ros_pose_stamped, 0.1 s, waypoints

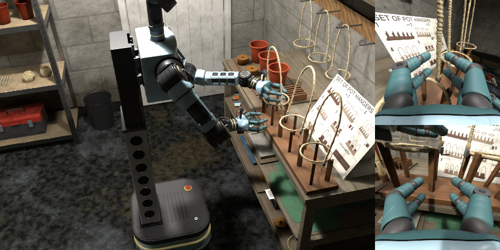R 502 -84 819, 99 9 -8, 10 -99 10, 50, tips 19 -33 131, 19 33 131, -19 33 131, -19 -33 131. L 601 -64 931, 54 -84 -6, -84 -54 8, 24, tips 18 20 131, 19 -20 131, -19 -20 131, -19 20 131. Base. Camera -63 -1539 1931, 11 80 -59, 98 -18 -7
right_pose: {position: {x: 0.5024, y: -0.0835, z: 0.8187}, orientation: {x: 0.732, y: 0.071, z: 0.677, w: 0.001}}
right_gripper: {position: 0.0499}
right_thumb: {thumb_x: 0.0186, thumb_y: -0.0331, thumb_z: 0.1310}
right_index: {index_x: 0.0186, index_y: 0.0330, index_z: 0.1309}
right_middle: {middle_x: -0.0186, middle_y: 0.0327, middle_z: 0.1308}
right_ring: {ring_x: -0.0186, ring_y: -0.0333, ring_z: 0.1309}
left_pose: {position: {x: 0.6006, y: -0.0640, z: 0.9309}, orientation: {x: 0.653, y: -0.324, z: 0.588, w: 0.351}}
left_gripper: {position: 0.0240}
left_thumb: {thumb_x: 0.0184, thumb_y: 0.0203, thumb_z: 0.1307}
left_index: {index_x: 0.0186, index_y: -0.0200, index_z: 0.1308}
left_middle: {middle_x: -0.0186, middle_y: -0.0199, middle_z: 0.1310}
left_ring: {ring_x: -0.0186, ring_y: 0.0196, ring_z: 0.1308}
base: {forward: 0.0000, left: 0.0000, turn_left: 0.000}

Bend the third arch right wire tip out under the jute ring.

right_pose: {position: {x: 0.5023, y: -0.0825, z: 0.8183}, orientation: {x: 0.733, y: 0.064, z: 0.677, w: -0.002}}
right_gripper: {position: 0.0497}
right_thumb: {thumb_x: 0.0186, thumb_y: -0.0325, thumb_z: 0.1311}
right_index: {index_x: 0.0186, index_y: 0.0336, index_z: 0.1310}
right_middle: {middle_x: -0.0186, middle_y: 0.0316, middle_z: 0.1309}
right_ring: {ring_x: -0.0186, ring_y: -0.0332, ring_z: 0.1313}
left_pose: {position: {x: 0.6008, y: -0.0658, z: 0.9303}, orientation: {x: 0.653, y: -0.326, z: 0.587, w: 0.351}}
left_gripper: {position: 0.0243}
left_thumb: {thumb_x: 0.0184, thumb_y: 0.0205, thumb_z: 0.1308}
left_index: {index_x: 0.0186, index_y: -0.0203, index_z: 0.1309}
left_middle: {middle_x: -0.0186, middle_y: -0.0203, middle_z: 0.1311}
left_ring: {ring_x: -0.0186, ring_y: 0.0204, ring_z: 0.1309}
base: {forward: -0.0002, left: -0.0007, turn_left: 0.001}
